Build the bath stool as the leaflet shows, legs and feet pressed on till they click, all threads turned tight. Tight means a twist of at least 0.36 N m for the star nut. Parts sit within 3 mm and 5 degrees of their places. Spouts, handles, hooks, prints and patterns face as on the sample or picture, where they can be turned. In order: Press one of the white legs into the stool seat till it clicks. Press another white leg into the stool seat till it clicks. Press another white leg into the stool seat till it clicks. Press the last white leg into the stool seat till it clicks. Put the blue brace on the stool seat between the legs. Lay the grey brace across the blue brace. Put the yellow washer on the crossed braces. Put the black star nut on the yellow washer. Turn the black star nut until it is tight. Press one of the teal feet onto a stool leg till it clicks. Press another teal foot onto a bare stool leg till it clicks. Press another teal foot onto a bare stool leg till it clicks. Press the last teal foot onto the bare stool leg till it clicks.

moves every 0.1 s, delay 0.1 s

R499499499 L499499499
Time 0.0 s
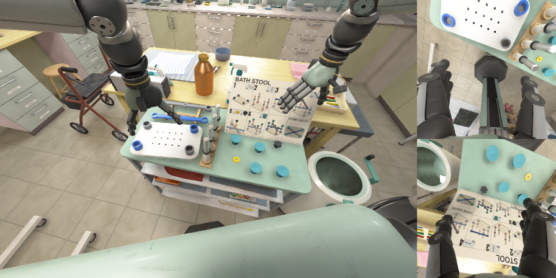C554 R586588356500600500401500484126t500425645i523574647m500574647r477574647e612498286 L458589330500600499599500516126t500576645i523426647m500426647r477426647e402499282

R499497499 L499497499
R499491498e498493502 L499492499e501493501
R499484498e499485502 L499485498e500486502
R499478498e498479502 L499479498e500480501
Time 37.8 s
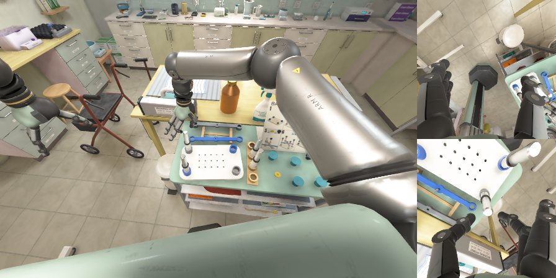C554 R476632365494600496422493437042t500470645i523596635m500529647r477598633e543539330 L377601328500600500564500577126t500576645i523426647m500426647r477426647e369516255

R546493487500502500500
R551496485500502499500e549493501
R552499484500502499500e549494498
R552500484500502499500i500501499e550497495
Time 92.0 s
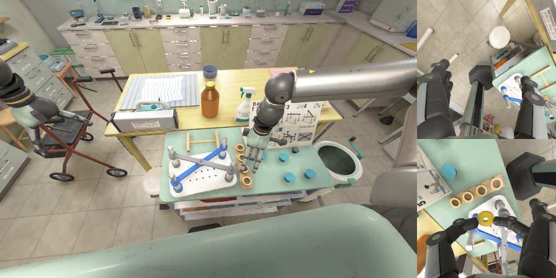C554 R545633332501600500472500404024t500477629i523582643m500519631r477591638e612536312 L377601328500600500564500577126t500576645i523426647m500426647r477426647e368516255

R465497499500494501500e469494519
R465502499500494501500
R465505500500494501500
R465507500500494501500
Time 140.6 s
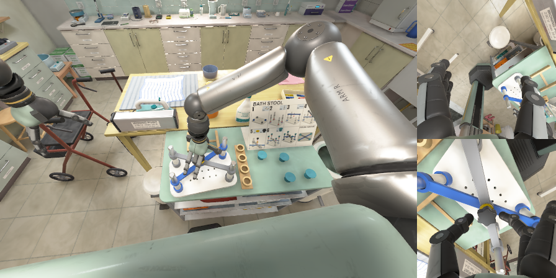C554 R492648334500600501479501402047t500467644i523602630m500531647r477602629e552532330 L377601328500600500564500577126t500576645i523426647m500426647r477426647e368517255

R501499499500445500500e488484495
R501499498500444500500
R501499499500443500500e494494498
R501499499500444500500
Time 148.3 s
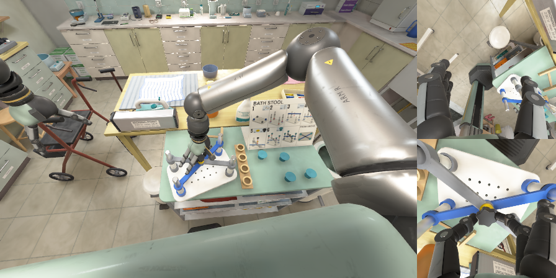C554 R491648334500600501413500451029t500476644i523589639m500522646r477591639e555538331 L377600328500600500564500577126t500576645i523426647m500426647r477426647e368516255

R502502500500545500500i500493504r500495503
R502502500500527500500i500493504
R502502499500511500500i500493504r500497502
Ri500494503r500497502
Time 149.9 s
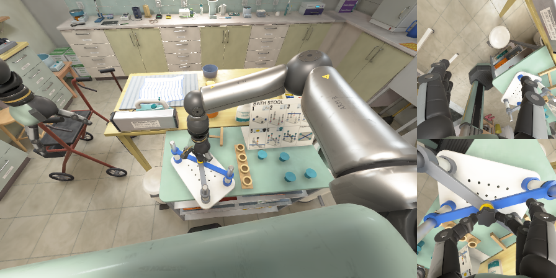C554 R491647334500600501420499560029t500476644i523578645m500522646r477580644e559547332 L377600328500600500564500577126t500576645i523426647m500426647r477426647e369516255

R501502499500505499500
R501502499500520500500e498503500
R501502498500535500500
R502502498500542500500
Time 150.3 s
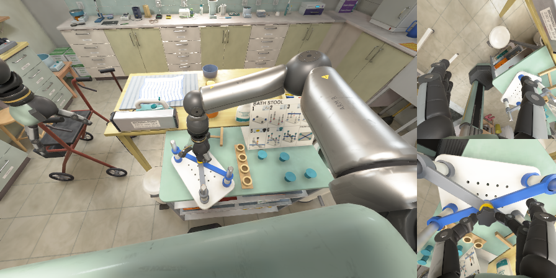C554 R491647334500600501432499574029t500476644i523578645m500523646r477578644e559548332 L377600328500600500564500577126t500576645i523426647m500426647r477426647e369516255

R502502499500540500500
R502502500500525500500
R501502499
hold
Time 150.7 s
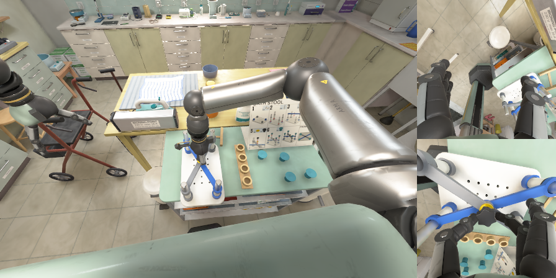C554 R491647334500600501470499595029t500476644i523578645m500523646r477578644e560552332 L377600328500600500564500577126t500576645i523426647m500426647r477426647e368516255

hold
R501500499t500522492m500468486
R501499499t500507498m500490497
R501499499t500499500m500500501
Rm500501500
Rt500499500
R501499499500501500500
Rt500497500i500502499m500502500r500502499
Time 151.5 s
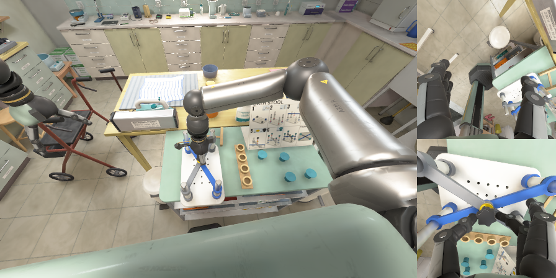C554 R491647333500600501471499596034t500474644i523578645m500525647r477578644e560551332 L377600328500600500564500577126t500576645i523426647m500426647r477426647e368516255

Rt500494500i500510495m500506500r500510495
Rt500492500i500514492m500507500r500513493
Rt500495500i500514492m500504500r500517490
Rt500498500i500513491
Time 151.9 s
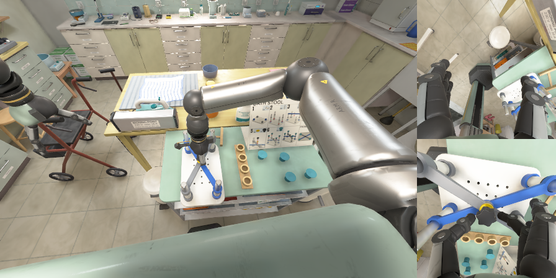C554 R491647333500600501471499596045t500468645i523588640m500531647r477588640e560551332 L377600328500600500564500577126t500576645i523426647m500426647r477426647e369516255

R501500499500489500500i500512491r500510493
R501500499500472500500r500507494e496492500
R501499498500458500500e491479499
R501499498500451500500e491474499
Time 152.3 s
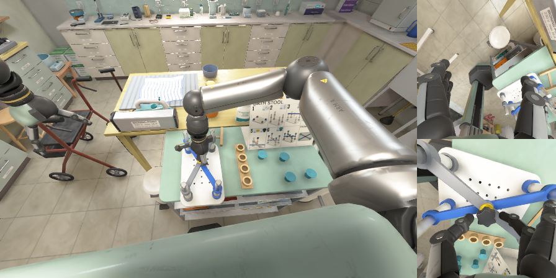C554 R491647333500600501446500584046t500467645i523601631m500531647r477600631e558547332 L377599328500600500564500577126t500576645i523426647m500426647r477426647e368516255

R501499499500448500500i500501499
R501499499500446500500i500501499
R501499499500446500500r500501500
R501499499500446500500
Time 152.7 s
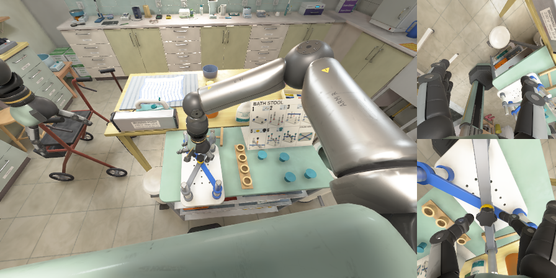C554 R491648333501600501405500531046t500467645i523602630m500531647r477602629e556542332 L377600328500600500564500577126t500576645i523426647m500426647r477426647e369516255

R501500499500447500500t500503500m500496500
R501499499500446500500t500504500m500495500
R501499499500449500500t500504500m500495500e492487497
R501499499500455500500t500504500m500495500
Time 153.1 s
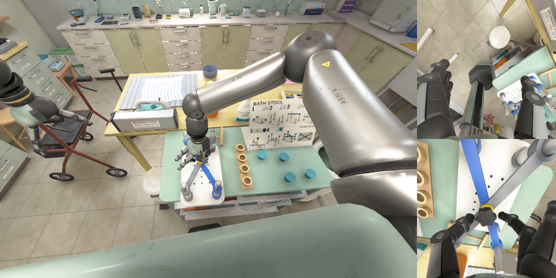C554 R491648333501600501412501453042t500469645i523602629m500529647r477603629e554537331 L377600328500600500564500577126t500576645i523426647m500426647r477426647e368516255

R501499499500469500500t500504500m500495500
R501499499500486501500t500504500m500495500
Rt500504500m500495500
R501500499500500500500t500501500m500499500
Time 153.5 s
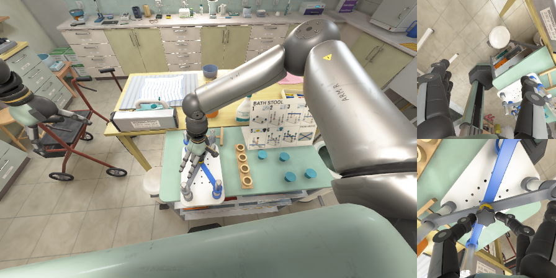C554 R491647333500600501443501418033t500472645i523602629m500523647r477603629e552533330 L377600328500600500564500577126t500576645i523426647m500426647r477426647e369516255

Rt500512497i500497503m500481493r500498502
Rt500524491i500494505m500465482r500495505
Rt500531486m500457474r500494505
R502499499i500494505m500458475r500493505
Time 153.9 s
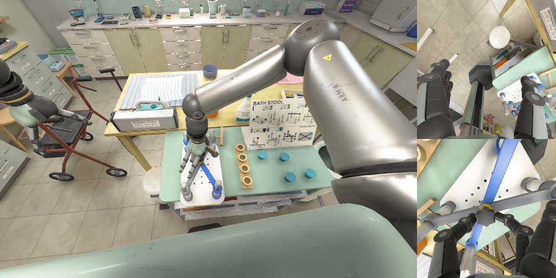C554 R491647333501600501443501418029t500474644i523599632m500521646r477600632e552533330 L377600328500600500564500577126t500576645i523426647m500426647r477426647e369516255

R502499499500503500500t500530486i500494505m500457475r500494505
R501500499500516500500t500530487i500493505r500493505
R501501499500528500500r500493504e502508502
R501501499500534500500i500496503r500494504
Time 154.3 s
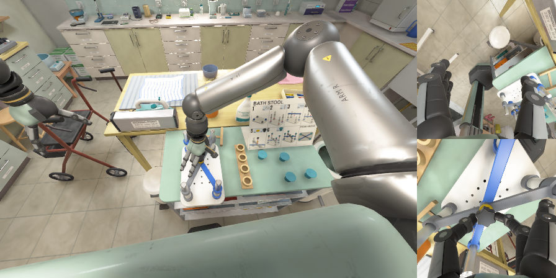C554 R491647333501600501435501424029t500475644i523593637m500521646r477594637e552534330 L377600328500600500564500577126t500576645i523426647m500426647r477426647e369516255

R501502500500533500500i500495503r500493504
R502502500500521500500r500493504
R502502500i500498501
Ri500498501r500496502
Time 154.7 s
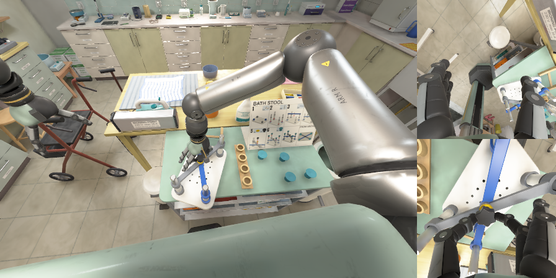C554 R491648333501600500411501455029t500475644i523586641m500521646r477585642e554538331 L377600328500600500564500577126t500576645i523426647m500426647r477426647e369516255

Ri500497501r500496502
R502502500501504500500
R502502500501514500500i500497502r500497501
R502502500500523500500i500496502e501506501
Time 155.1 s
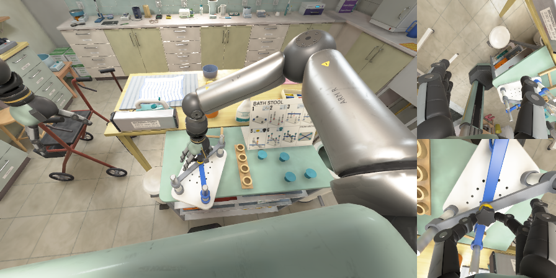C554 R491648333501600501409501459029t500475644i523583643m500521646r477580645e554538331 L377600328500600500564500577126t500576645i523426647m500426647r477426647e369516256

R502502500500527500500
R502502500500526500500i500499500r500499500
R502502499500517500500i500499500
Ri500498500
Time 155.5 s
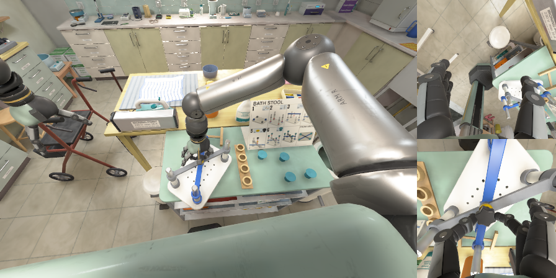C554 R491648334501600501400501491029t500475644i523580644m500521646r477577645e555540332 L377600328500600500564500577126t500576645i523426647m500426647r477426647e369516255

hold
hold
R502500499500501500500
R502498499500500500500
R501498500500499500500
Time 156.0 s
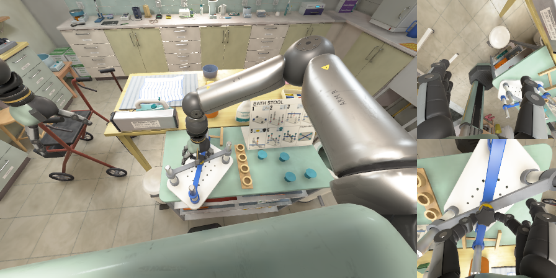C554 R491648333501600501400501492029t500475644i523577645m500521646r477577645e555540332 L377600328500600500564500577126t500576645i523426647m500426647r477426647e369516255

R501498500501497500500
R501498500501492501500
R501498499500488501500
R501498499500483500500
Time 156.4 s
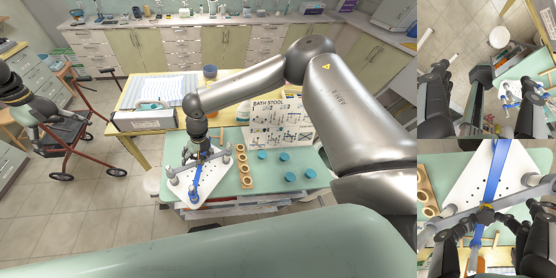C554 R491647333500600501401501485029t500475644i523577645m500521646r477577645e555540331 L377600328500600500564500577126t500576645i523426647m500426647r477426647e369516255

R501499499500478500500e492491498
R501499499500473500500
R501499498500469500500
R501499497500466500500
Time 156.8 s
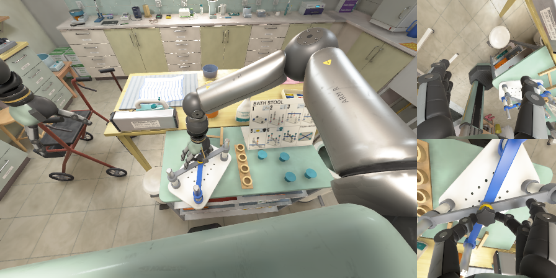C554 R491647333500600501413501451029t500475644i523577645m500521646r477577645e554536331 L377600328500600500564500577126t500576645i523426647m500426647r477426647e369516255

R501498498500464500500
R501498498500461500500
R501499498500459500500e492489497
R502499498500458500500
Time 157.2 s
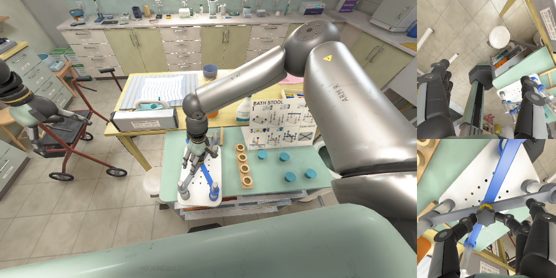C554 R491647333500600501450501413029t500475644i523577645m500521646r477577645e551532330 L377600328500600500564500577126t500576645i523426647m500426647r477426647e369516255

R502498499500458500500
R502499499500459500500e491489496
R501499499500459500500
R502499498500459500500
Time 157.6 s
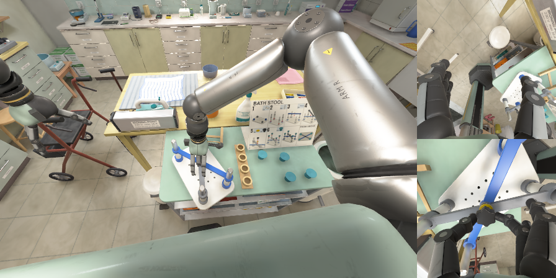C554 R491647333501600501509501400028t500475644i523577645m500521646r477577645e548527328 L377600328500600500564500577126t500576645i523426647m500426647r477426647e369516255

R502498498500462501500e498497499
R502498499500465500500e501501501
R502499499500467500500
R501499499500471500500
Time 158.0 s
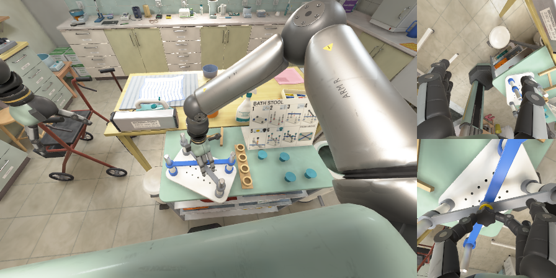C554 R491647333501600501559500419029t500475644i523577645m500521646r477577645e548526328 L377600328500600500564500577126t500576645i523426647m500426647r477426647e369516255

R501499499500475500500e498498499
R501499499500480500500e503505502
R502499499500483500500
R502499499500488500500
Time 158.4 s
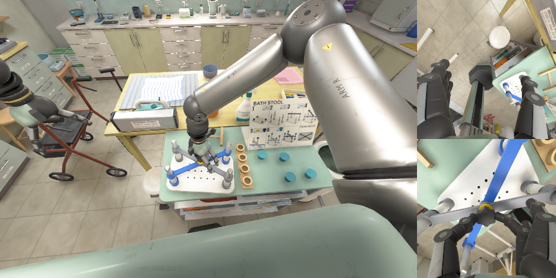C554 R491647333501600500582500443028t500475644i523577645m500521646r477577645e548526328 L377600328500600500564500577126t500576645i523426647m500426647r477426647e369516255

R501499499500492501500
hold
hold
hold
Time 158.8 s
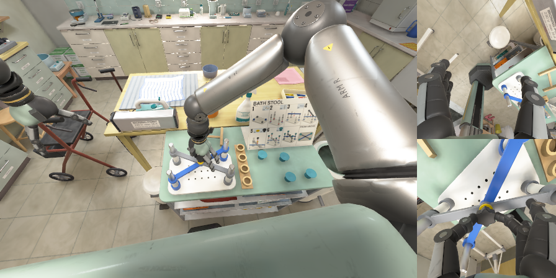C554 R491647333500600500587500451029t500475644i523577645m500521646r477577645e548526328 L377600328500600500564500577126t500576645i523426647m500426647r477426647e369516255

R501501499
R501503499500500500500
R502505499500505500500
R502506499500511500500
R502506499500516500500
R502506499500519499500
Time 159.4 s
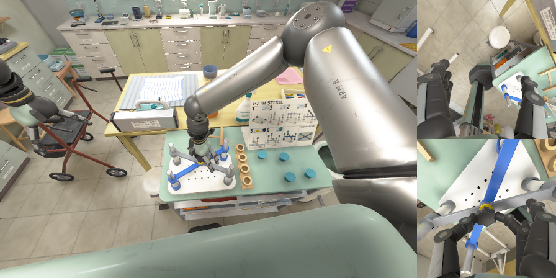C554 R491648333500600501583500444028t500475644i523577645m500521646r477577645e548528329 L377600328500600500564500577126t500576645i523426647m500426647r477426647e368516256

R502506499500519499500
R502506499500517500500
R502505499500512500500
hold
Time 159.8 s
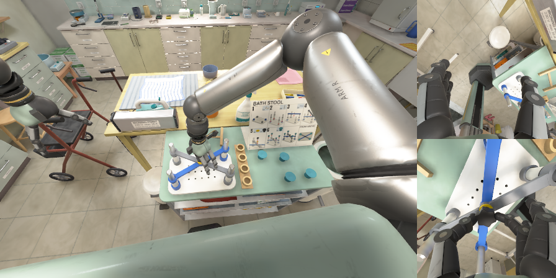C554 R491648333500600501566501425029t500475644i523577645m500522646r477577645e550530329 L377600328500600500564500577126t500576645i523426647m500426647r477426647e369516256

hold
hold
R503502499500502500500t500523491m500465484
R503500499500500500500t500508498m500487497
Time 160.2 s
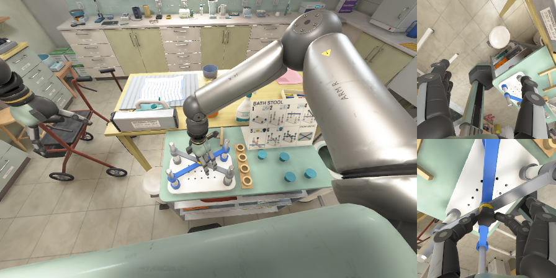C554 R491648333500600501565501424029t500475644i523577645m500522646r477577645e549530329 L377600328500600500564500577126t500576645i523426647m500426647r477426647e369516256

R502500499t500499500m500500501
R502500499m500501500
hold
R502498499m500498499
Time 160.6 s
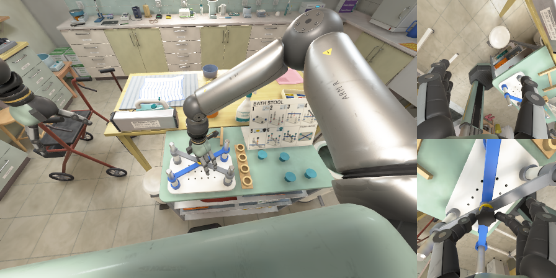C554 R491648333501600501566500425034t500473644i523577645m500524647r477577645e550529329 L377600328500600500564500577126t500576645i523426647m500426647r477426647e369516255

R502486500t500499500i500503499m500501500r500503499
R502474501500500500500
R504470503500498500500m500500499
R506473509500496500500i500510495m500501500r500510494e507481494
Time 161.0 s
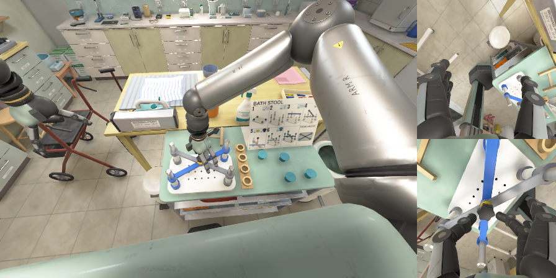C554 R492641333500600501566501425035t500472644i523580644m500525647r477579644e551526328 L377600328500600500564500577126t500576645i523426647m500426647r477426647e369516255

R511477519500493500500i500514492m500502500r500515491e509482494
R515482528500490500500i500514492r500516490
R519486535501487500500i500513491r500514491
R522489539501485500500i500510492e514501500
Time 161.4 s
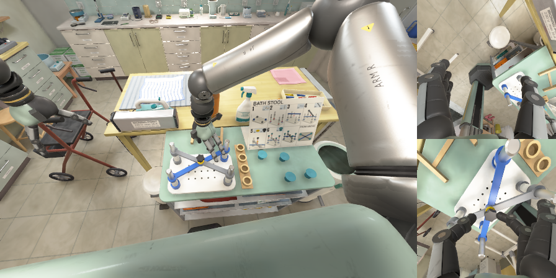C554 R496632343501600501575500434037t500472644i523594636m500526646r477594636e556518326 L377600328500600500564500577126t500576645i523426647m500426647r477426647e369516255

R523491542501484500500r500506495e514506502
R523495542501484500500e512513505
R522500541502485499500i500502498e509517506
R523505541502485499500r500503497e505520507
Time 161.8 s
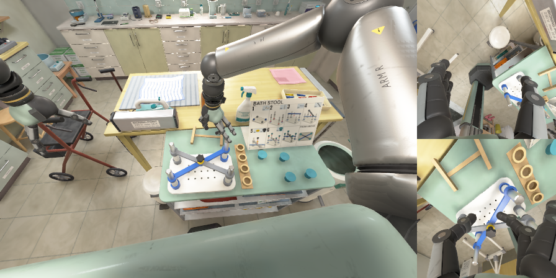C554 R506628361500600503588501453037t500472644i523602630m500527646r477600631e562520326 L377600328500600500564500577126t500576645i523426647m500426647r477426647e368516255

R522511541502484499500e502523507
R523516542502484500500e500527508
R523523540501484499500e495531508
R521528537501485499500e490535508
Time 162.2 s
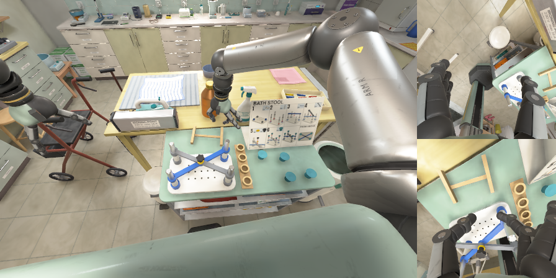C554 R515634380501600504597501475037t500472644i523602629m500527646r477600632e565529329 L377600328500600500564500577126t500576645i523426647m500426647r477426647e368516255

R517533530502488499500e487537507
R513536522502491500500e488536505
R507537512501495500500e487535504
R505539505501498500500
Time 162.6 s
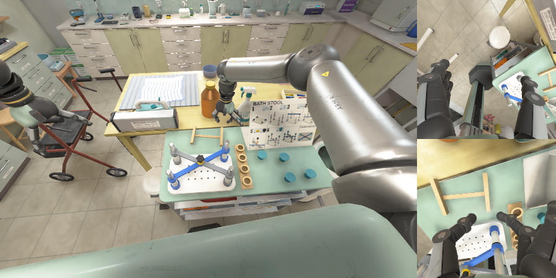C554 R521650392501600505600500491037t500472644i523602629m500527646r477600632e561545332 L377601328500600500564500577126t500576645i523426647m500426647r477426647e368517255

R502537501501499500500
R501535500e488531498
R501534498e488533498
R501530498
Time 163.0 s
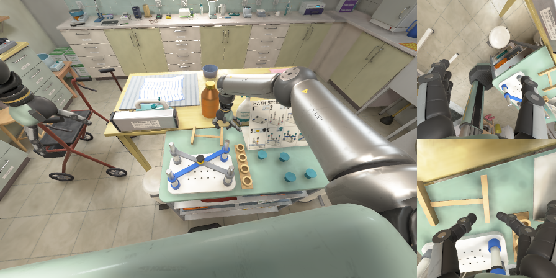C554 R522667393501600506600499492037t500472644i523602629m500527646r477600632e556560332 L377600328500600500564500577126t500576645i523426647m500426647r477426647e368516255

R501517499
hold
hold
hold
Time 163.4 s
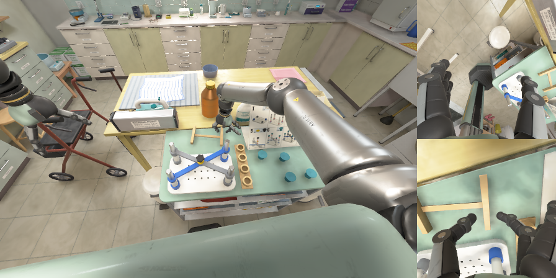C554 R522671394501600506600500492037t500472644i523602629m500527646r477600632e554563331 L377600328500600500564500577126t500576645i523426647m500426647r477426647e368516255

R501499498
hold
R501499498
R501499497
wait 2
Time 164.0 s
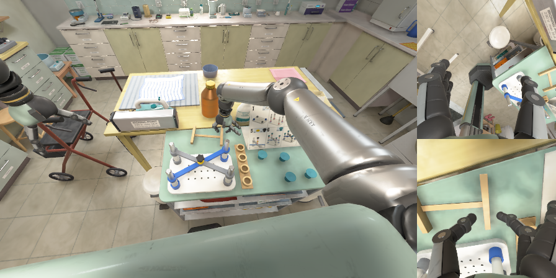C554 R522671393501600506600500492037t500472644i523602629m500527646r477600632e555563331 L377600328500600500564500577126t500576645i523426647m500426647r477426647e368516255

hold
R502505498
R502511498
R502516498
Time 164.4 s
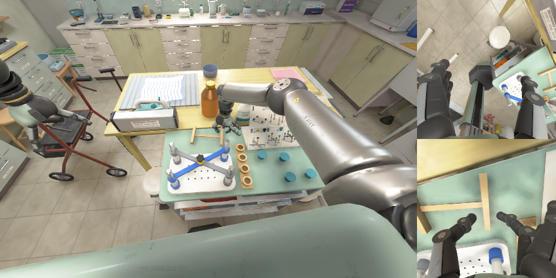C554 R522673393501600506600500492037t500472644i523602629m500527646r477600632e554564331 L377600328500600500564500577126t500576645i523426647m500426647r477426647e368516255

R501519498m500499500r500503498
R502518498t500504501m500495500
R501516498t500507500m500492500
R501511499t500510500m500489500
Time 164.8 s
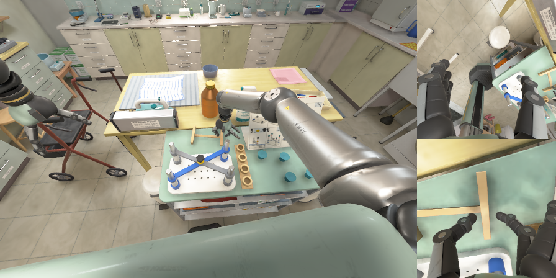C554 R522681393501600506600500492033t500473645i523602629m500524646r477602630e551570330 L377600328500600500564500577126t500576645i523426647m500426647r477426647e368516255

R502507498t500509500m500493500
Rt500507498i500498502m500489496r500498502
R501500498t500500501i500501500m500499500r500501500
Rt500501501m500498501
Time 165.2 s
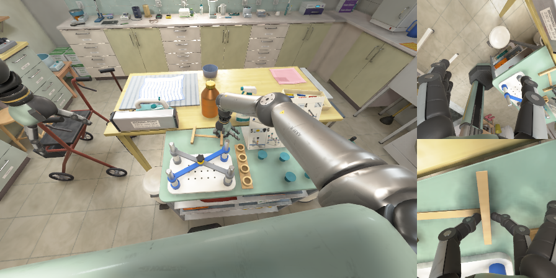C554 R522684393501600506600500492014t500482644i523602630m500514645r477602630e549573329 L377600328500600500564500577126t500576645i523426647m500426647r477426647e368516255

Rt500509497i500498502m500487495r500499501
Rt500520491i500495504m500471484r500496504
Rt500526486i500493506m500463475r500493506
R499499497500498500500t500523489i500493506m500467480r500492506
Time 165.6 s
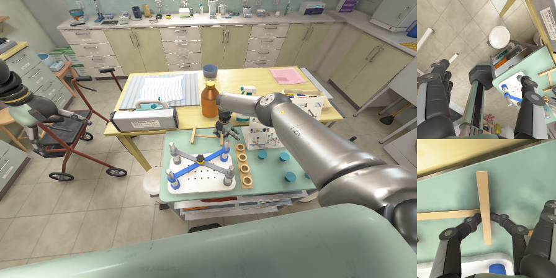C554 R522684393501600506600500492010t500484643i523598633m500512645r477599632e549573329 L377600328500600500564500577126t500576645i523426647m500426647r477426647e368516255

R497499495500497500500i500494505r500493505
R493499492500495500500i500494505r500494505
R490499490500493500500t500521490i500495503m500468481r500493504e497502498
R489499490500492500500m500468482r500493504e496503498
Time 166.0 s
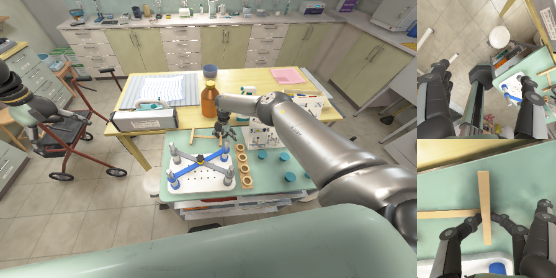C554 R519684391500600506600500498010t500485643i523592638m500512645r477592638e549573329 L377600328500600500564500577126t500576645i523426647m500426647r477426647e368516255

R491499491500492500500i500496502r500494504e497502498
R493499492500493500500i500494503r500493504
R495499494500496500500t500520490i500493504m500469482
Rt500520491i500494503r500497501
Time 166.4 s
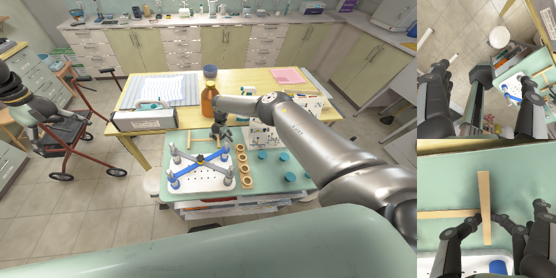C554 R515684388500600506600499509010t500485643i523584642m500512645r477582644e549572329 L377600328500600500564500577126t500576645i523426647m500426647r477426647e368516255

Ri500495503m500469483r500498501
Ri500496502r500498501
Ri500497501r500497501
Rt500515493i500499500m500476488r500499500
